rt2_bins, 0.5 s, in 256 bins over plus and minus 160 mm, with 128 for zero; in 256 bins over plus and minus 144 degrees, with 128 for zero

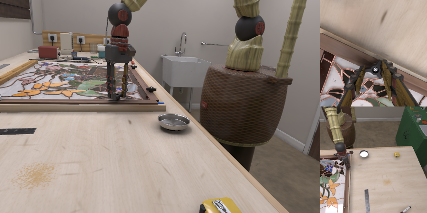R 634 116 968, 0 0 -100, 88 48 0, 40. Camera 701 966 1209, -26 -91 -32, -97 24 9

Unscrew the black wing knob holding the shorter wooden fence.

0 129 126 128 128 128 152 196
